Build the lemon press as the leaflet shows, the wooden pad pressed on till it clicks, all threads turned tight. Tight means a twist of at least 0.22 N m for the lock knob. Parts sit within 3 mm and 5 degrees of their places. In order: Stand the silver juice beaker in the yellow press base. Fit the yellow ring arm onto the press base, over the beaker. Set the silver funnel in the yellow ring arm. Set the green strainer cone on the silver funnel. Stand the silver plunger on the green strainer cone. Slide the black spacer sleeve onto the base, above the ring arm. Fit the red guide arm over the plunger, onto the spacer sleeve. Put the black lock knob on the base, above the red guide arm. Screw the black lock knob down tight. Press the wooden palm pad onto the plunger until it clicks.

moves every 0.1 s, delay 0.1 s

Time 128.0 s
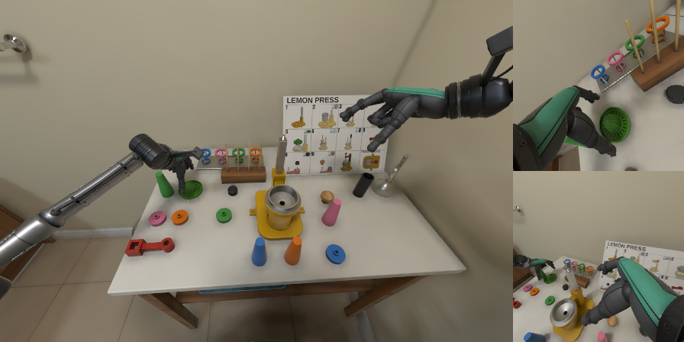C543 R557551343432574497483489598094t515492624i524601626m506601625r490540566l479539560e619566254 L442612365500600503508503400096t515510624i524398626m506396626r490460566l479461560e399573266

R527492514493512512500
R525492513494512511500
R520493510496510509500
R513496506497507506500
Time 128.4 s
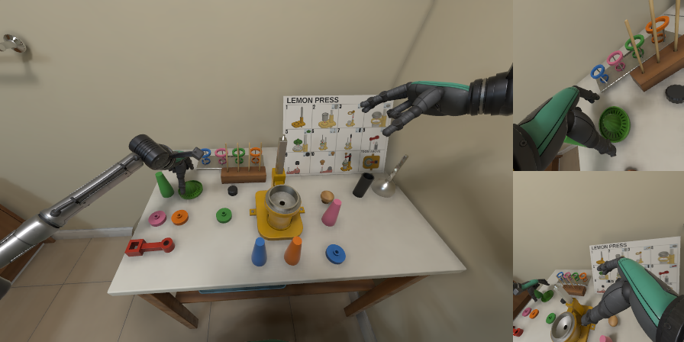C543 R568547349421561504502497600094t515492624i524601626m506601625r490540566l479539560e619567253 L442612365500600503508503400096t515510624i524398626m506396626r490460566l479461560e399573266

R506498503
R502499501500501501500
hold
R500500499500500500500
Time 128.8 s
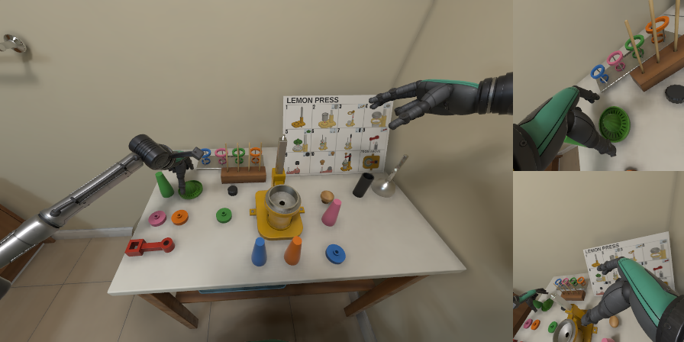C543 R571545351418556507509500600094t515492624i524601626m506601625r490540566l479539560e619567253 L442612365500600503508503400096t515510624i524398626m506396626r490460566l479461560e399573266

hold
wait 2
L500505500
L500511500
L501519500
